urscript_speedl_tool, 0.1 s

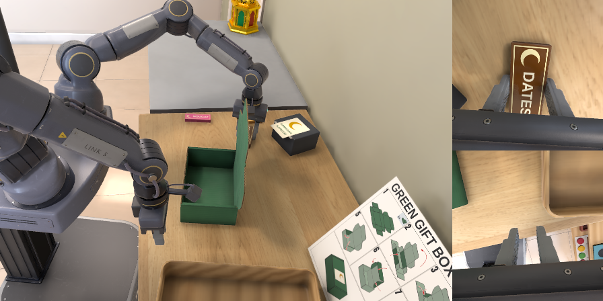R -88 721 532, 9 100 0, 1 0 -100, 24. L 142 825 1051, -2 100 -9, -98 0 19, 46. Base. Camera 842, 6 65 76, 100 -9 0

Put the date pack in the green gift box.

speedl(in_tool([0.000, 0.000, 0.000, 0.00, 0.00, 0.00]), a=5) # right
rq_move(199) # right
speedl(in_tool([0.022, 0.000, -0.267, 0.00, 0.00, 0.00]), a=5) # left
rq_move(161) # left
set_base([0.000, 0.000, 0.00])
